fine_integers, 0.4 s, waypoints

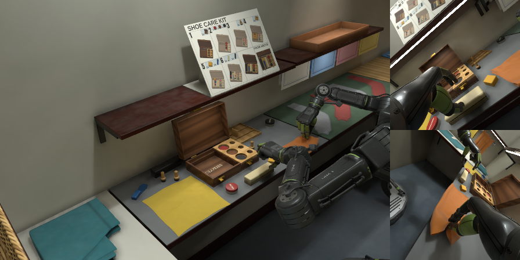R 502 -116 48, 0 7 -100, -1 100 7, 0, tips 15 36 126, 23 49 125, 8 48 126, -10 42 56, -22 42 51. L 466 219 91, 49 -8 -87, -86 12 -50, 52, tips 15 -13 124, 24 -80 125, 6 -80 125, -10 -40 66, -21 -39 60. Base. Camera -309 1176 913, 69 -54 -48, -64 -77 -6
50177,-11614,4826,-123,31365,1022,0,1485,3650,12564,2324,4854,12516,799,4806,12613,-1045,4239,5596,-2194,4177,5092,46586,21908,9103,-18067,20780,-5635,5200,1479,-1325,12418,2357,-8015,12543,637,-8035,12550,-1013,-3997,6580,-2138,-3876,5954,0,0,0

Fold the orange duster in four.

50115,-10334,6486,-121,31383,683,0,1670,5900,11767,2073,3986,12190,552,3814,12092,-1043,4335,5600,-2154,4176,5096,46594,21901,9099,-18066,20779,-5635,5220,1484,-1362,12418,2353,-8016,12528,629,-8006,12468,-1018,-3987,6578,-2077,-3895,5931,9,-3,0
